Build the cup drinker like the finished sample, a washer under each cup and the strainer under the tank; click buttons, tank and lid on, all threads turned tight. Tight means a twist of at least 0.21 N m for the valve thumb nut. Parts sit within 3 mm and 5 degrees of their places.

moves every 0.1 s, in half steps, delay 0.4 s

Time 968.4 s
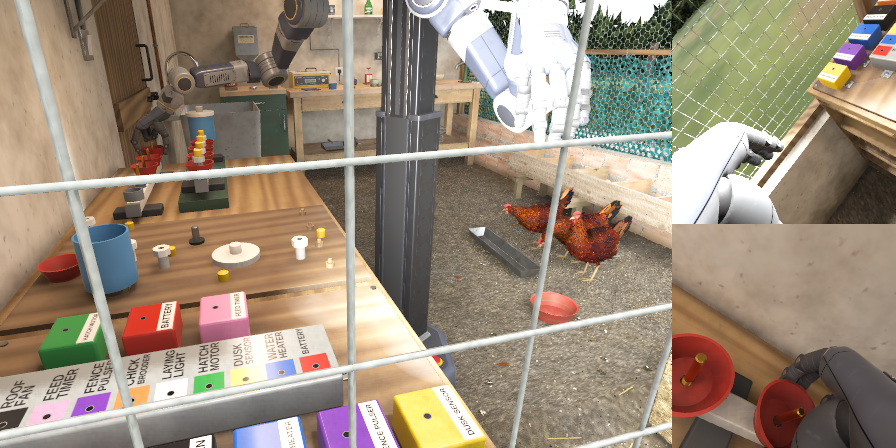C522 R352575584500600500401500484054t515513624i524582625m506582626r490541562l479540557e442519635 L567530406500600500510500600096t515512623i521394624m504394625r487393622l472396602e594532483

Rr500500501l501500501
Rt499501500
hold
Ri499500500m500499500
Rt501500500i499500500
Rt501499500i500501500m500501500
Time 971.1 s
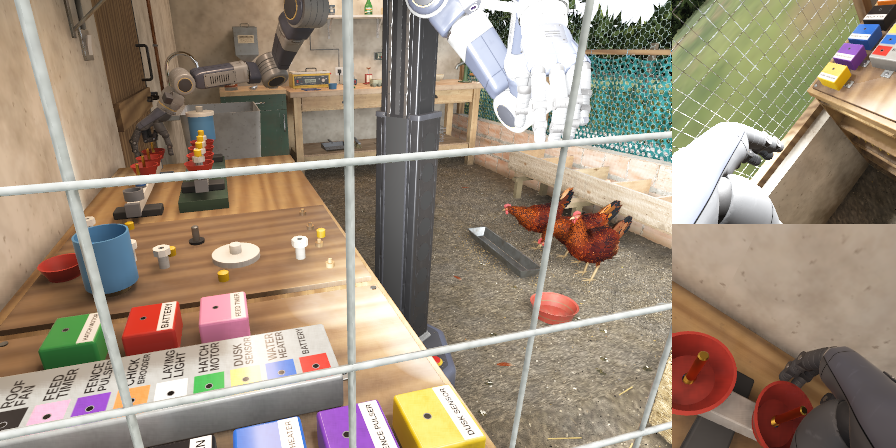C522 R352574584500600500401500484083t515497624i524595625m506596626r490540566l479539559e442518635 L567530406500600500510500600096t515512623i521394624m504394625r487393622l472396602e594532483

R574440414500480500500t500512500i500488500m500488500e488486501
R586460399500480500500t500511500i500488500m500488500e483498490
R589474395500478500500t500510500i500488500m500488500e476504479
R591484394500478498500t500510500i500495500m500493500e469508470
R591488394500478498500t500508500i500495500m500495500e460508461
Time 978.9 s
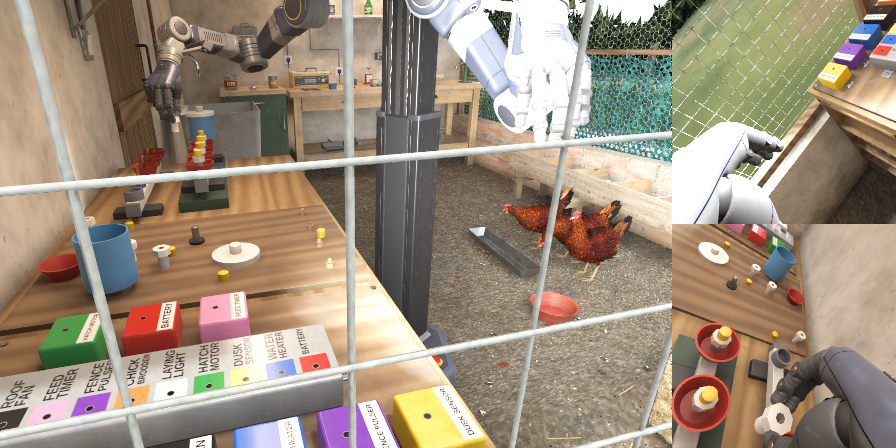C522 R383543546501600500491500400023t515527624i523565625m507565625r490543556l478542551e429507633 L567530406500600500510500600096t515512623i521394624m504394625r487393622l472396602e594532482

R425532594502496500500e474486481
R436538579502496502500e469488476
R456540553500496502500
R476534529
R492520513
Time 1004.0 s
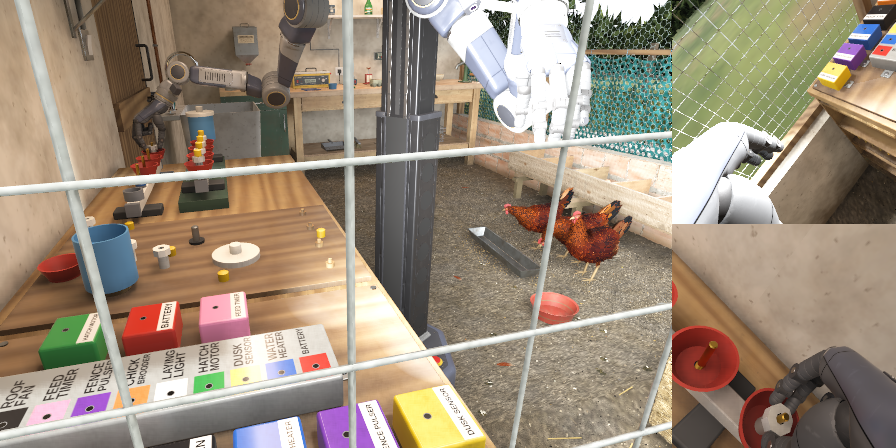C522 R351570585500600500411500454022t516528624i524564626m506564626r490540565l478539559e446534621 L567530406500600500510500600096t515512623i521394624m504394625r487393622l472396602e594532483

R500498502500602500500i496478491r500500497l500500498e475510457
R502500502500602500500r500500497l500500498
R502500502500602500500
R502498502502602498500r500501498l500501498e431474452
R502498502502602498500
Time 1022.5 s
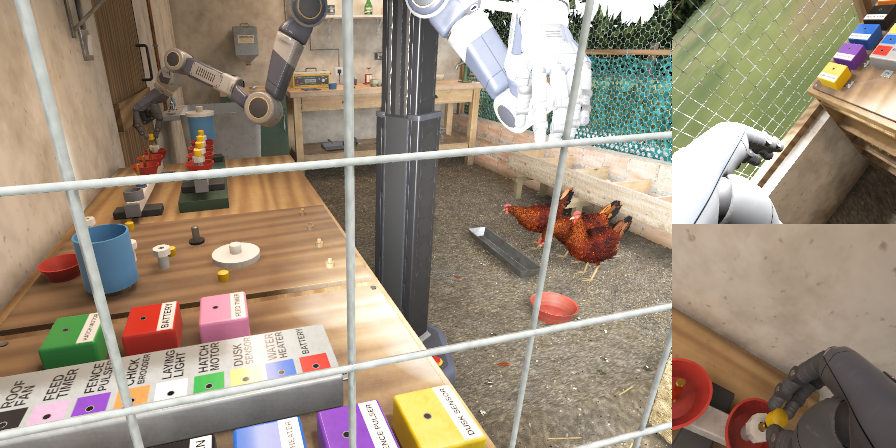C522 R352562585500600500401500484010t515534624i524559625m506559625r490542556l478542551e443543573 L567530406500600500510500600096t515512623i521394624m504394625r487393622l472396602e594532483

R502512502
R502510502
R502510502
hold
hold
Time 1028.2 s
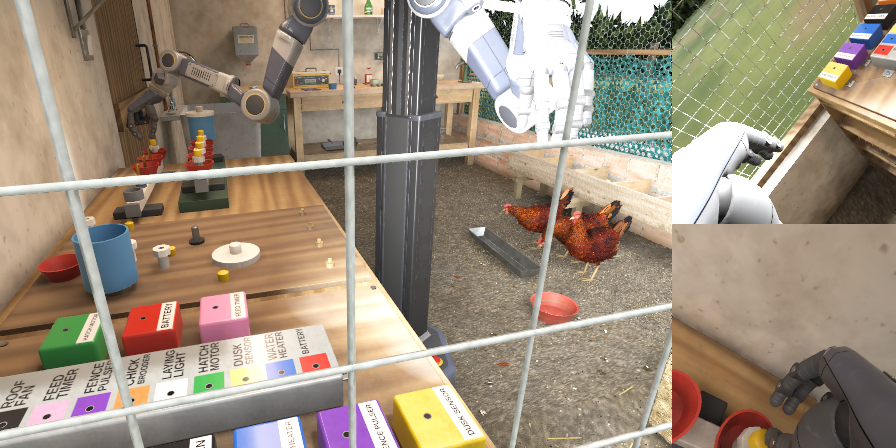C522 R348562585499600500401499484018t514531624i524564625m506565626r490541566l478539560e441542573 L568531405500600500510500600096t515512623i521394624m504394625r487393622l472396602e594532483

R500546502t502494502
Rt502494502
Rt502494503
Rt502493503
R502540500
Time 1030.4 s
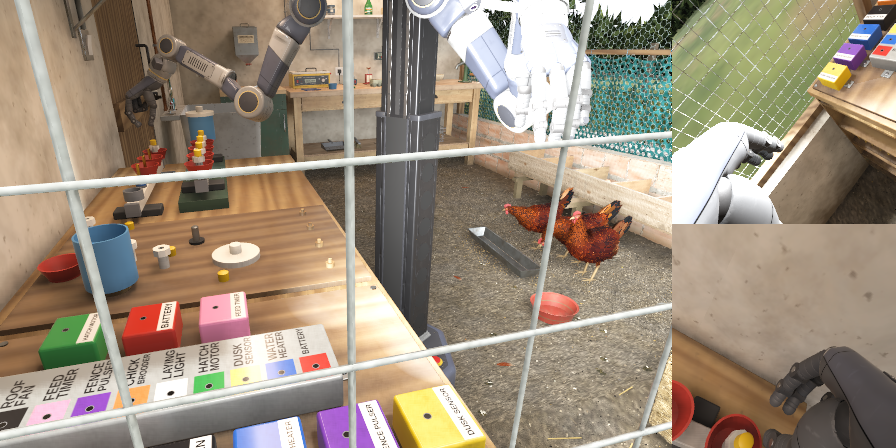C522 R348552585500600500401500484020t515529625i524564625m506565626r490541566l478539560e437539572 L567530406500600500510500600096t515512623i521394624m504394625r487393622l472396602e594532483

B502502498
B507509493
B514520486
B521530479
B527538473
B532544468
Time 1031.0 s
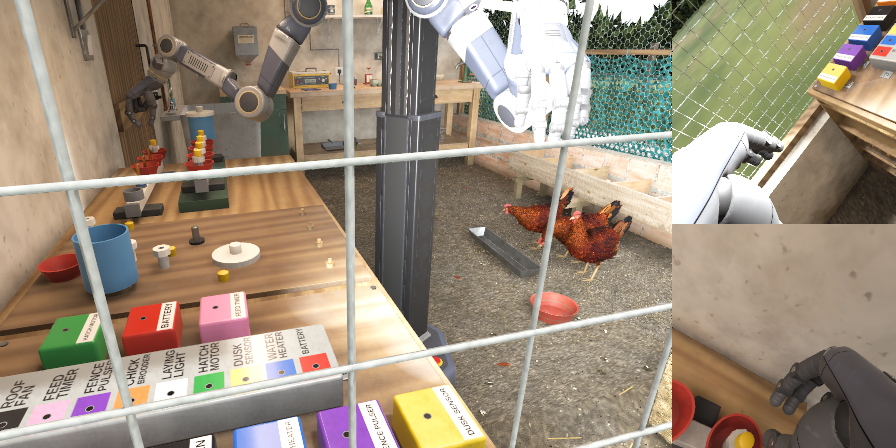C522 R349553586500600500401500485020t515529625i524564625m506565626r490541566l478539560e437539571 L566530404500600500510500599096t515512623i521394624m504394625r487393622l472396602e594532480

B535548465
B537550463
B537550463
B536548465
B532544468
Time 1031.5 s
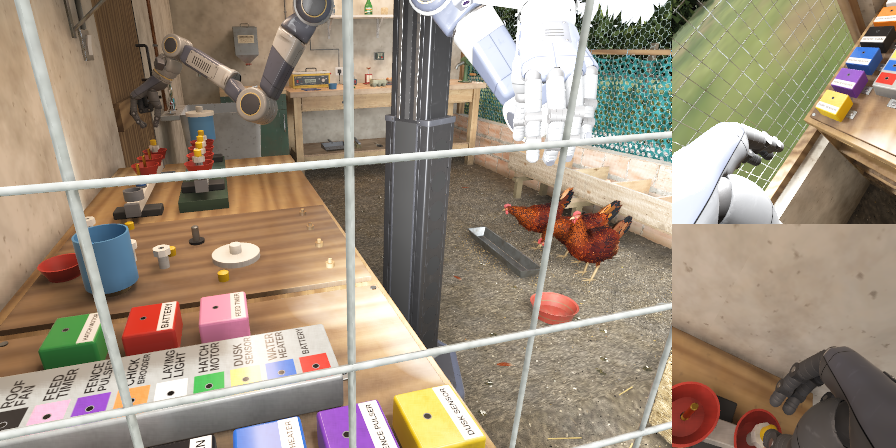C522 R356552577500600500400500495020t515529625i524564625m506565626r490541566l478539560e442539555 L553530374500600500521500598096t515512623i521394624m504394625r487393622l472396602e588532448

B528538472
B522530477
B515521484
B507511492
hold
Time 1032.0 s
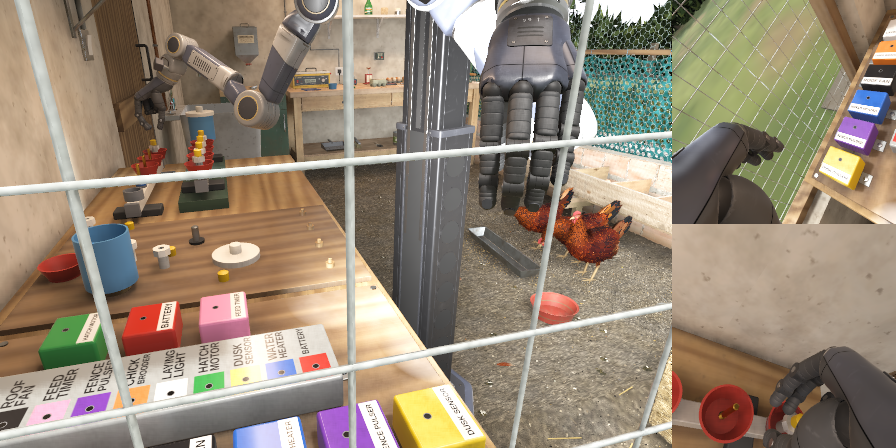C522 R363552567500600500400500509020t515529625i524564625m506565626r490541566l478539560e446539535 L531531338500600501534499594096t515512623i521394624m504394625r487393622l472396602e577532410

hold
hold
hold
hold
hold
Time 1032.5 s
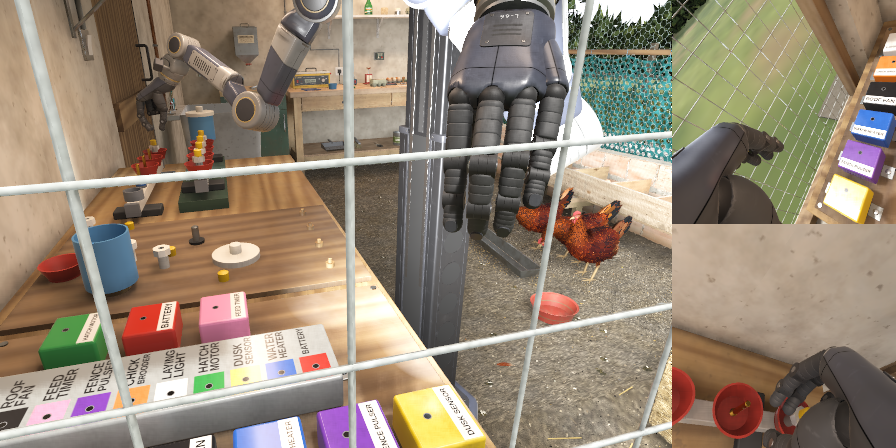C522 R365552567500600500401500512020t515529625i524564625m506565626r490541566l478539560e446539530 L527530335500600500536500593096t515512623i521394624m504394625r487393622l472396602e574532401

hold
hold
hold
hold
R503492478500496500500t500492500i500509500m500508500
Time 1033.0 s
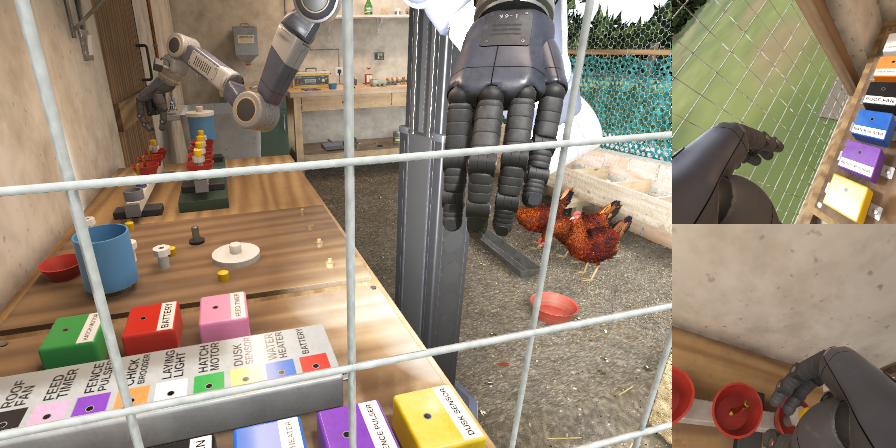C522 R364552566500600500401500511020t515529625i524564625m506565626r490541566l478539560e446539530 L527530334500600500536500593096t515512623i521394624m504394625r487393622l472396602e574532401

R506488452500492500500t500484500i500517500m500516500
R509492423500490500500t500477500i500523500m500523500
R510500396500486500500t500477500i500522500m500522500
R512506379500484500500
R513510371500482500500
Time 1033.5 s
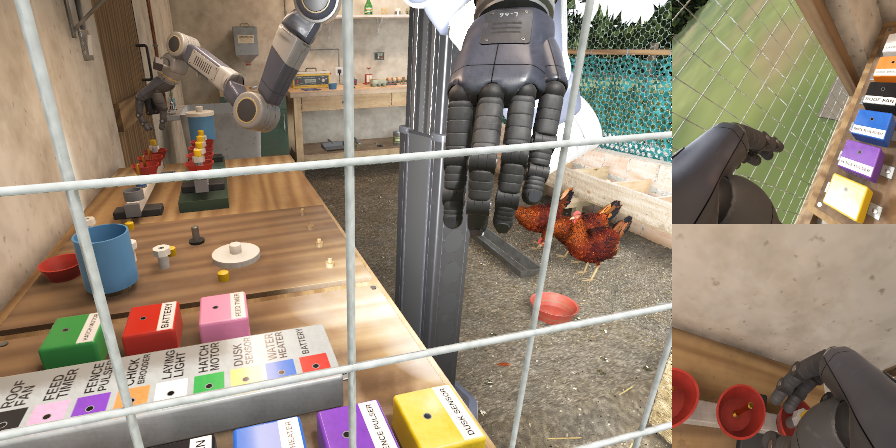C522 R365551562500600500400500509036t515522625i524572626m506573626r490541566l478539560e447540529 L527530335500600500536500593096t515512623i521394624m504394625r487393622l472396602e574532401

R513514369498480500500
R513518369498480500500
R513518369500482500500
R513520369500482500500
R511520368498482500500
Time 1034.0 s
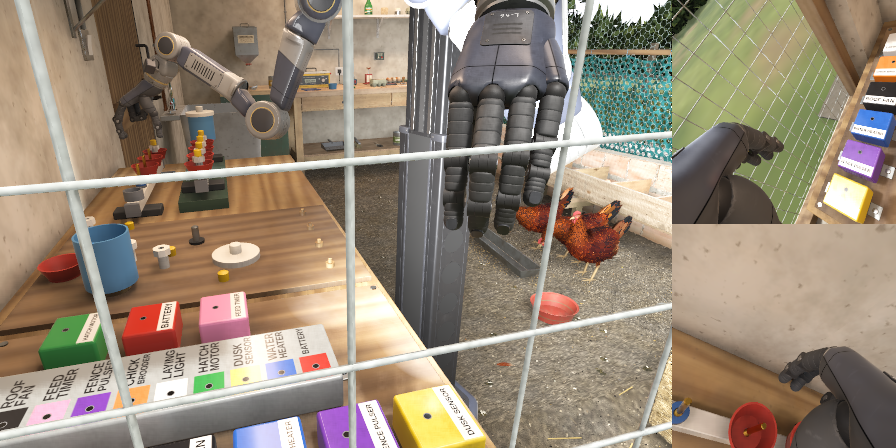C522 R368553528500600500400500493080t515499625i524594626m506594626r490541566l478539560e456544521 L527530334500600500536500593096t515512623i521394624m504394625r487393622l472396602e574532401

R511522370498482500500
R511522370498482500500
R513522371498482500500
R513522371500480500500
R513524371500480500500
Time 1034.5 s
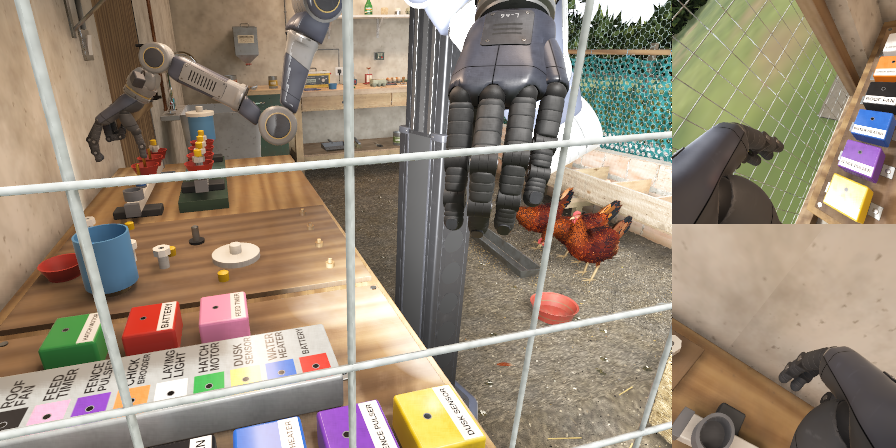C522 R371559492500600500403500476081t515499625i524594626m506595626r490541566l478539560e461545515 L527530334500600500536500593096t515512623i521394624m504394625r487393622l472396602e574532401

R513526371498482502500
R511528370498482502500
R511528372498482500500
R510530374498482500500
R511532385498484502500
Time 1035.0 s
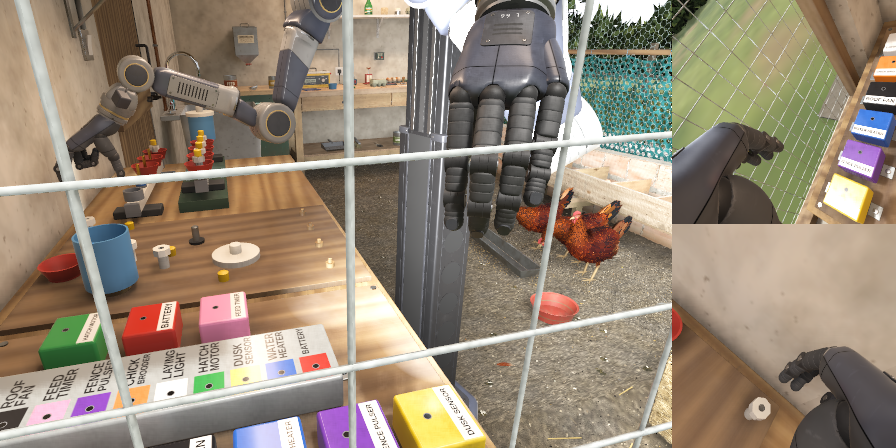C522 R374566455500600501409501459081t515499625i524594626m506595626r490541566l478539560e458542507 L527530334500600500536500593096t515512623i521394624m504394625r487393622l472396602e574532401

R509532402498486502500
R506528432498488502500
R503524458498492502500
R502514482
hold
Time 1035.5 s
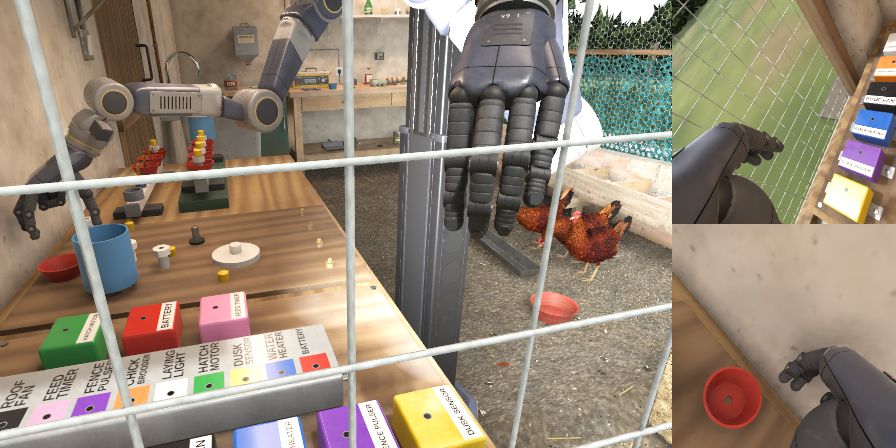C522 R377576420500600501417501444081t515499625i524594626m506595626r490541566l478539560e452532493 L527530334500600500536500593096t515512623i521394624m504394625r487393622l472396602e574532401

R502498504500500500500
hold
R500500504
R501514506
R503526506
R503530506
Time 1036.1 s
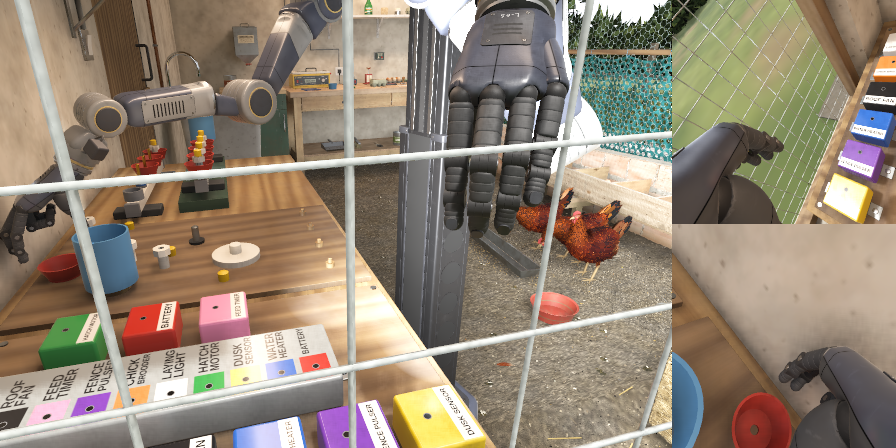C522 R377578416500600500419500442081t515499625i524594626m506595626r490541566l478539560e451528490 L527530334500600500536500593096t515512623i521394624m504394625r487393622l472396602e574532401

R502526504t500503500i500497500m500496500
R502518504t500510500i500489500m500489500
R502506502t500510500i500489500m500489500
Rt500508500i500496500m500495500
Rt500499500i499501500m500500499
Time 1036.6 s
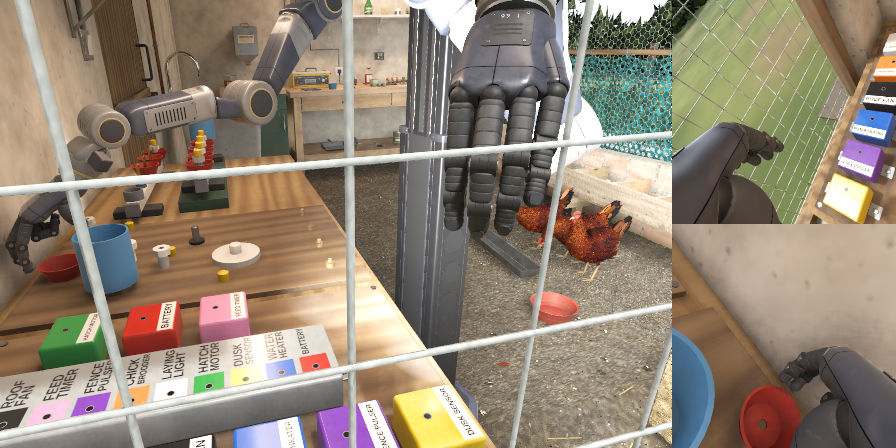C522 R378585416500600500419500442079t515499625i524594626m506594626r490541566l478539560e451529490 L527530334500600500536500593096t515512623i521394624m504394625r487393622l472396602e574532401

Rt500504500i499498500m500498499r500500499l501501499
Rt500508500i499495500m500495499r500500497l501500497
Rt500510500l501500497
Rt500511500i500494500m500494500r500500497l501500497
R500498504i500493500m500494500r500500497l501500497
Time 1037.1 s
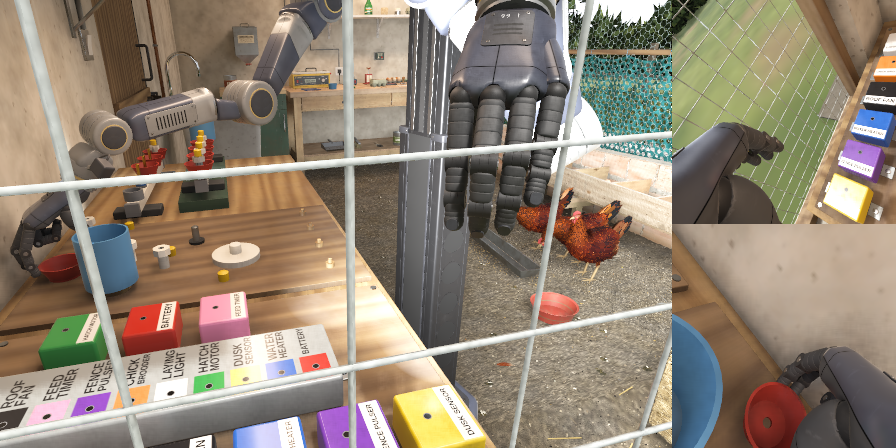C522 R378586416500600500419500442066t515505625i524587626m506586625r490541566l479539560e451529490 L527530334500600500536500593096t515512623i521394624m504394625r487393622l472396602e574532401

R499498506r500500497
Rt501511499m500494499r500500497l500500498
Rr500500497l500500498
hold
Rr500501498l500501498
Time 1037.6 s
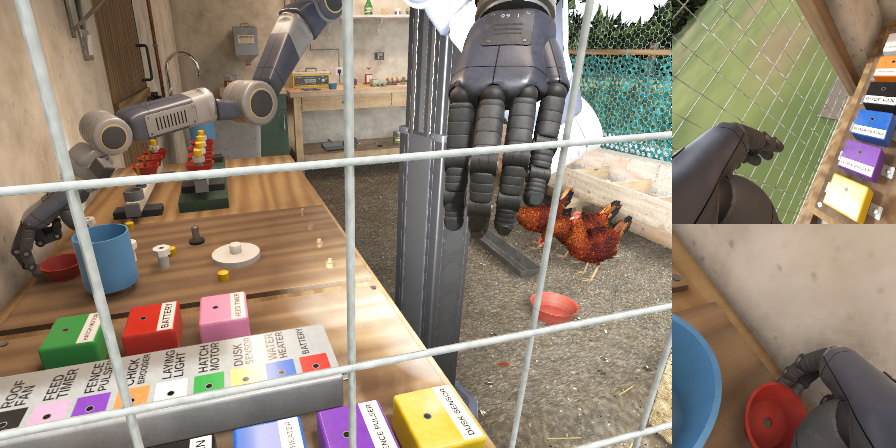C522 R378586416500600500419500442062t515507625i524584626m506584625r490540561l479539555e451529491 L527530334500600500536500593096t515512623i521394624m504394625r487393622l472396602e574532401

R501488508
R500468516500504500500
R498452538500508500500r499501499l500501499
R496444570500512500500
R494444600498516500500
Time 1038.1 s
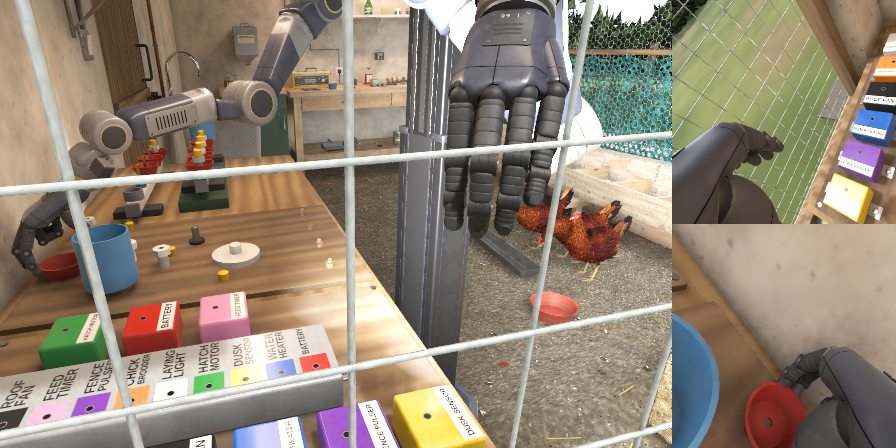C522 R378585417500600500419500442061t515507624i524584626m506584625r490541558l479540552e451529491 L527530334500600500536500593096t515512623i521394624m504394625r487393622l472396602e574532401

R492448620500518498500r500501499l500501500
R491454628500518498500
R489460630500518500500
R489466632500518500500
R491468634502518498500
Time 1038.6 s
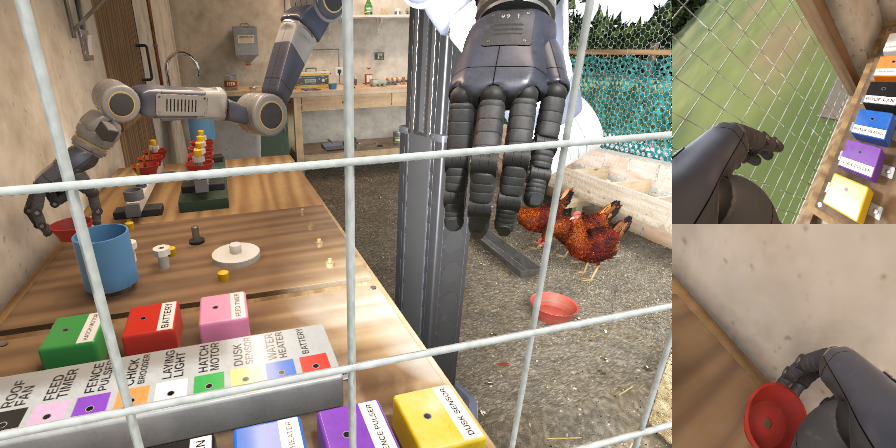C522 R376571437500600500412500452061t515507624i524584626m506584625r490542557l478541551e456538501 L527530334500600500536500593096t515512623i521394624m504394625r487393622l472396602e574532401

R490470636502518498500
R490474636500518498500
R490478636500520500500
R490480636500520500500
R491486628500518500500
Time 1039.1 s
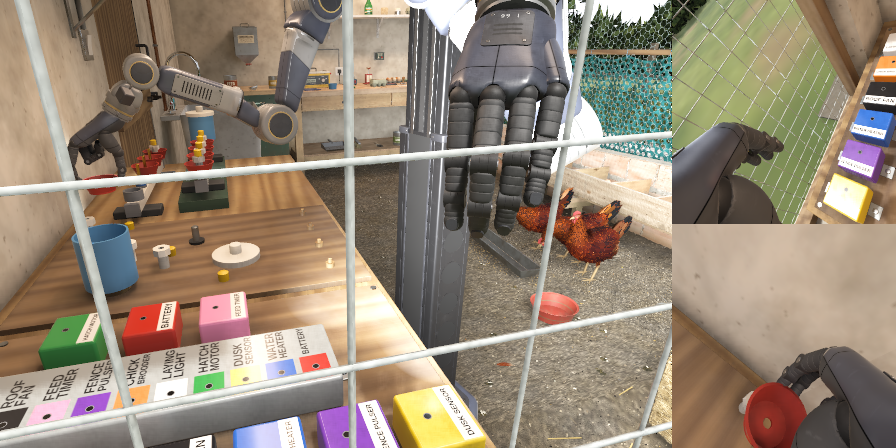C522 R373561476500600500405500469061t515507624i524584626m506584625r490542556l478542551e461544512 L527530334500600500536500593096t515512623i521394624m504394625r487393622l472396602e574532401

R491494616502516498500
R493502594502512498500
R497510564500508500500
R498512536500506500500
R500506514
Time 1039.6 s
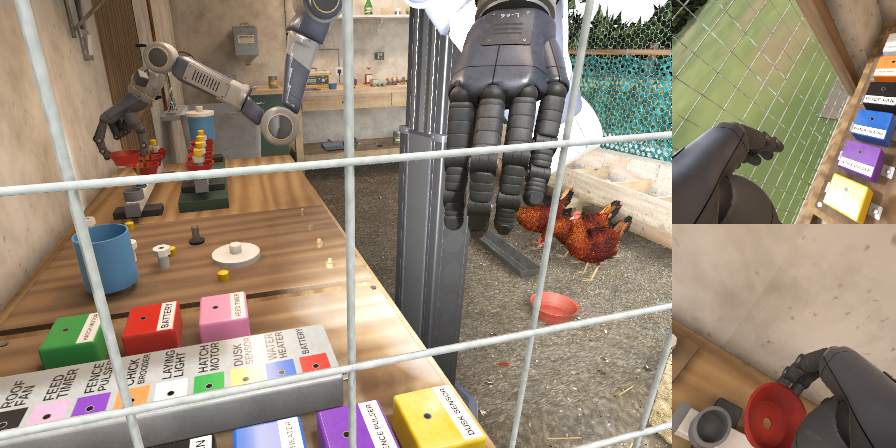C522 R371557510500600500401500486061t515507624i524584626m506584625r490542556l478542551e462546519 L527530334500600500536500593096t515512623i521394624m504394625r487393622l472396602e574532401

hold
hold
hold
hold
R500500502
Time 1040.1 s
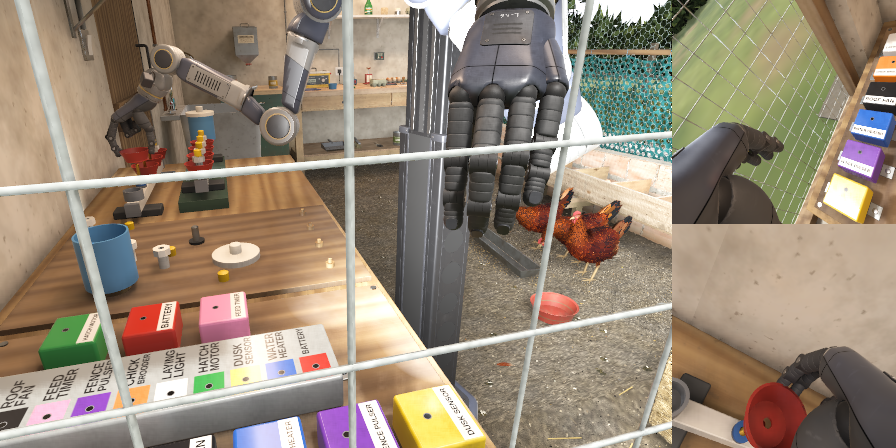C522 R370559516501600500401500489061t515507624i524584626m506584625r490542556l478542551e462547521 L527530334500600500536500593096t515512623i521394624m504394625r487393622l472396602e574532401

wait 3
R502506500
R502512500
R502514502
R502512502
R502518502
R500528502
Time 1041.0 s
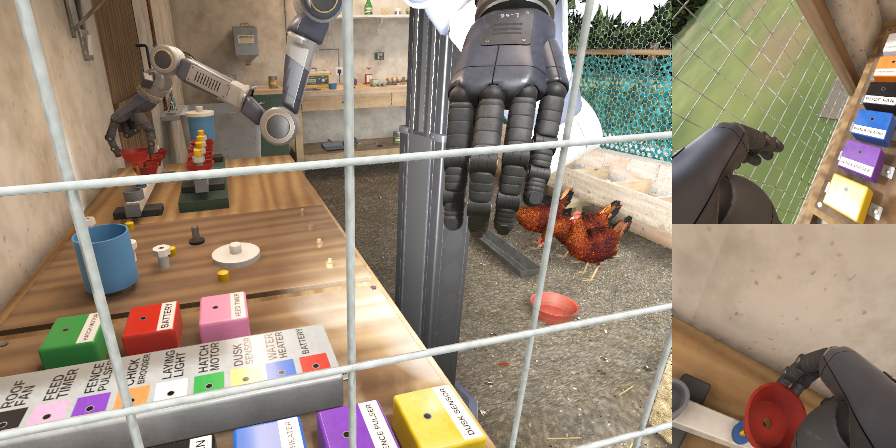C522 R370560516500600500401500489061t515507624i524584626m506584625r490542556l478542551e463547521 L527530334500600500536500593096t515512623i521394624m504394625r487393622l472396602e574532401

R502536502
R502538502
R502536502
R502532502
R500518500
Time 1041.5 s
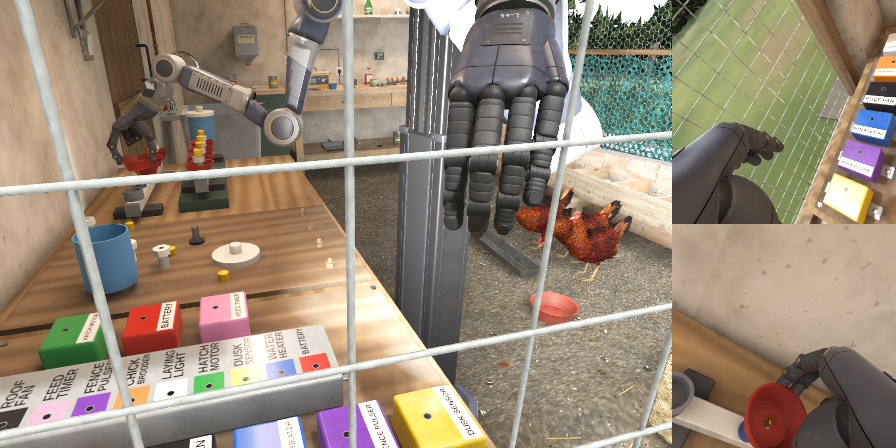C522 R370566516501600500401501489061t515507624i524584626m506584625r490542556l478542551e466548522 L527530334500600500536500593096t515512623i521394624m504394625r487393622l472396602e574532401

hold
hold
R502498502
Rt500508501i499496500m500496500
Rt500503500i500499500m500499500
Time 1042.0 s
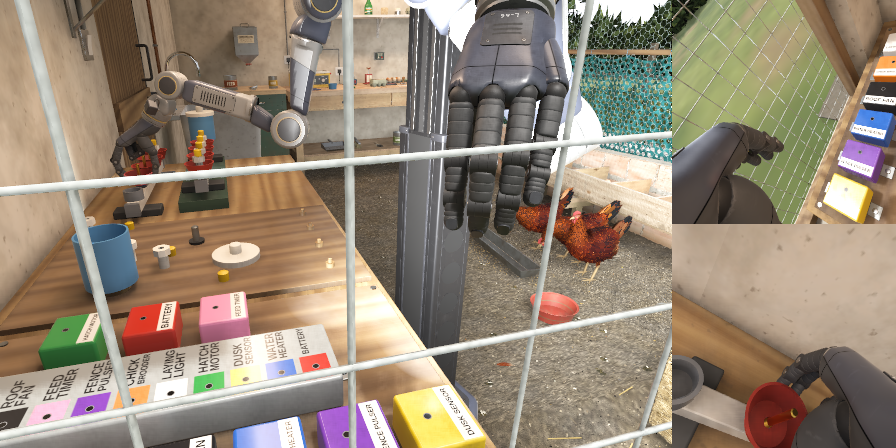C522 R370574516501600500401501489061t515508624i524584626m506584625r490542556l478542551e468549522 L527530334500600500536500593096t515512623i521394624m504394625r487393622l472396602e574532401

Rt500499500i500501500m500501500
Rt500498500i500502500m500502500
Rt500497500i500503500m500503500
Rt500496500i500504500m500504500
Rt500493500i500508500m500509500r500499502l501498502
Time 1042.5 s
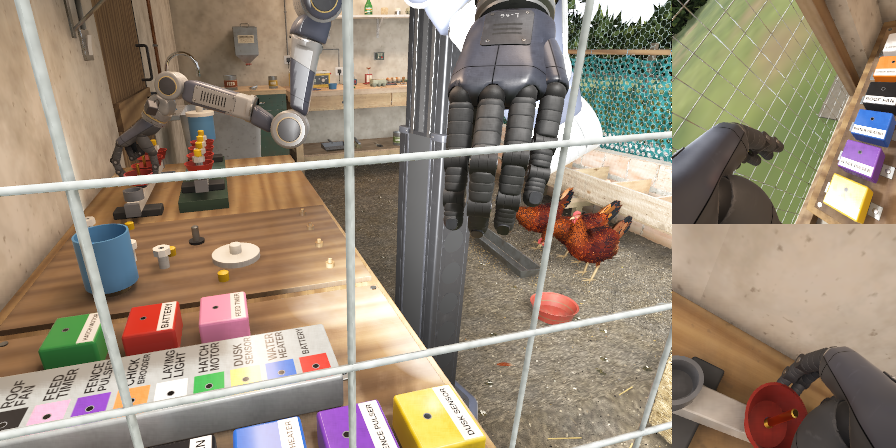C522 R370574516500600500401500489063t515506624i524585626m506585625r490542556l478542551e468549522 L527530334500600500536500593096t515512623i521394624m504394625r487393622l472396602e574532401

Rt500495500r500498506l501497503
Rr500500505l501498506
Rr500500503
Rr500500502l500500503
Rr500500502l500500502
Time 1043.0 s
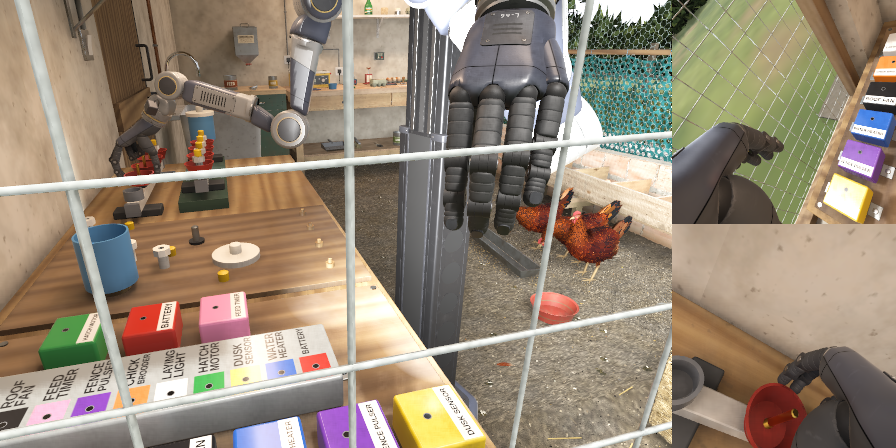C522 R370574516500600500401500489080t515499624i524594626m506594625r490541559l479540553e468549522 L527530334500600500536500593096t515512623i521394624m504394625r487393622l472396602e574532401

Rr500500502l500500502
R502496502r500500502
R502492502
R500474502r500499501
R502458502r500499501
R502452502
